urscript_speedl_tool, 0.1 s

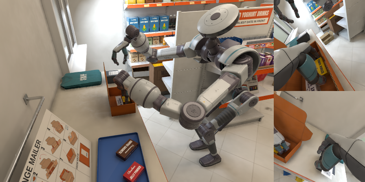R -146 494 1267, 2 100 -8, -97 0 -23, 30, tips 22 33 153, 30 83 155, 6 83 155. L -103 679 1019, 0 100 0, 18 0 -98, 71, tips 21 -9 153, 30 -100 155, 6 -100 154. Base. Camera 1509, -2 52 86, 100 3 0

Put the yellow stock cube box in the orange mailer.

speedl(in_tool([0.000, 0.000, 0.000, 0.00, 0.00, 0.00]), a=5) # right
rq_move(189) # right
set_thumb([0.000, 0.000, 0.000]) # right
set_index([0.000, 0.000, 0.000]) # right
set_middle([0.000, 0.000, 0.000]) # right
speedl(in_tool([0.000, 0.001, 0.008, 0.00, 0.00, 0.00]), a=5) # left
rq_move(102) # left
set_thumb([0.000, 0.000, 0.000]) # left
set_index([0.000, 0.000, 0.000]) # left
set_middle([0.000, 0.000, 0.000]) # left
set_base([0.000, 0.000, 0.00])
